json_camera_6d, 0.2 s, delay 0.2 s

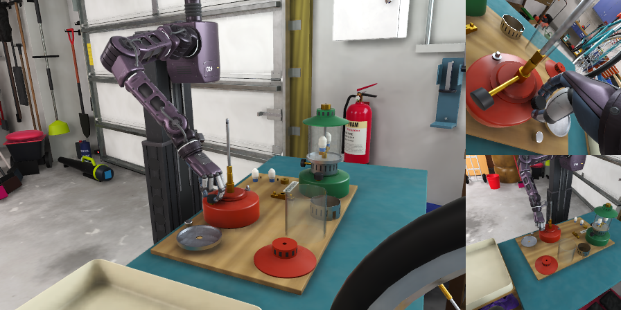R -56 105 964, 4 96 28, 79 15 -60, 30, tips 12 18 105, 20 60 105, 6 60 105, -8 34 53, -18 33 47. Base. Camera 1281, -4 -96 -28
{"arm": {"position": [-0.056, 0.105, 0.964], "rotation": [0.613, -0.244, 0.751, 0.789, 0.145, -0.597], "gripper": 0.030, "thumb": [0.012, 0.018, 0.105], "index": [0.020, 0.060, 0.105], "middle": [0.006, 0.060, 0.105], "ring": [-0.008, 0.034, 0.053], "little": [-0.018, 0.033, 0.047]}, "base": [0.000, 0.000, 0.000]}

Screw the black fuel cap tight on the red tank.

{"arm": {"position": [-0.056, 0.107, 0.962], "rotation": [0.444, -0.264, 0.856, 0.896, 0.096, -0.435], "gripper": 0.030, "thumb": [0.012, 0.018, 0.105], "index": [0.020, 0.060, 0.105], "middle": [0.006, 0.060, 0.105], "ring": [-0.008, 0.034, 0.054], "little": [-0.018, 0.033, 0.048]}, "base": [0.000, 0.000, 0.000]}
